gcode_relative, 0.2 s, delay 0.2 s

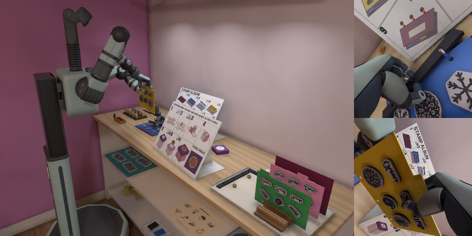R 419 -90 315, 5 -25 -97, 100 8 3, 3, tips 13 29 104, 17 44 106, 4 45 105, -11 44 103. L 597 78 8, -11 0 -99, -94 -32 10, 7, tips 15 -25 89, 15 -52 91, 5 -37 54, -9 -35 49. Base. Camera -220 -1453 690, 50 80 -34, 85 -53 0

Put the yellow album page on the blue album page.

T1 G91 G1 X0.0 Y0.0 Z0.0 A0.0 B0.0 C0.0 S0.0
T2 G91 G1 X0.9 Y0.0 Z6.8 A-0.2 B-1.8 C0.2 S0.0
